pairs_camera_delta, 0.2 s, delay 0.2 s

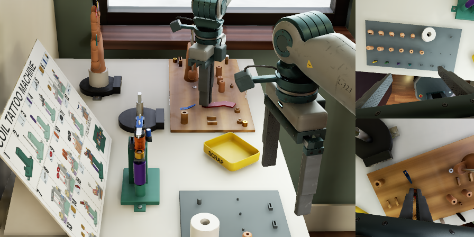R 72 -50 1548, -1 86 50, 44 -45 78, 8. L 180 106 993, -1 86 50, -26 -49 83, 128. Base. Camera 767, 1 -86 -50

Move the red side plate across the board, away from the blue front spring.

R: position x=+0 y=+3 z=+1 grip=-3 | L: position x=+0 y=+0 z=+0 rotation rx=+0.1 ry=+0.0 rz=+0.0 | base forward=+0 left=+0 turn_left=+0.0
